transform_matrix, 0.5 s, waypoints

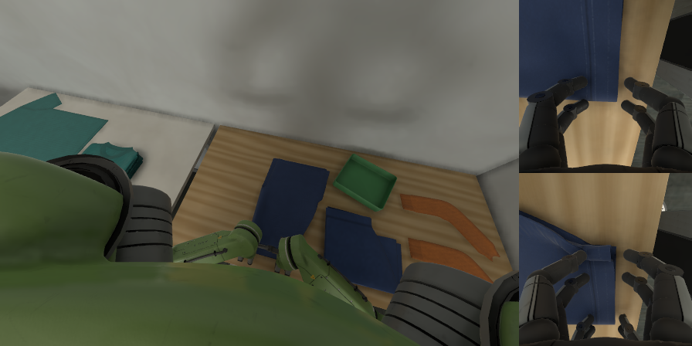R 158 -64 35, 2 0 -100, -100 -1 -2, 48, tips 18 -32 147, 18 32 147, -18 32 147, -18 -32 147. L 158 74 35, 2 0 -100, -100 0 -2, 48, tips 18 32 147, 18 -32 147, -18 -32 147, -18 32 146. Base. Camera 93 17 786, 47 12 -88, 26 -97 0
right matrix: 0.008 -1.000 0.019 0.158 -1.000 -0.008 0.001 -0.064 -0.001 -0.019 -1.000 0.035; gripper: 0.048; thumb: 0.018 -0.032 0.147; index: 0.018 0.032 0.147; middle: -0.018 0.032 0.147; ring: -0.018 -0.032 0.147
left matrix: 0.003 -1.000 0.019 0.158 -1.000 -0.003 0.002 0.074 -0.002 -0.019 -1.000 0.035; gripper: 0.048; thumb: 0.018 0.032 0.147; index: 0.018 -0.032 0.147; middle: -0.018 -0.032 0.147; ring: -0.018 0.032 0.146
base: 0.000 0.000 0.000

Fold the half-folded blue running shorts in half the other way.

right matrix: 0.004 -0.999 0.040 0.158 -1.000 -0.004 0.006 -0.063 -0.006 -0.040 -0.999 0.017
left matrix: 0.002 -0.999 0.034 0.157 -1.000 -0.002 0.006 0.074 -0.006 -0.034 -0.999 0.018; thumb: 0.019 0.031 0.147; middle: -0.018 -0.033 0.147; ring: -0.018 0.031 0.147
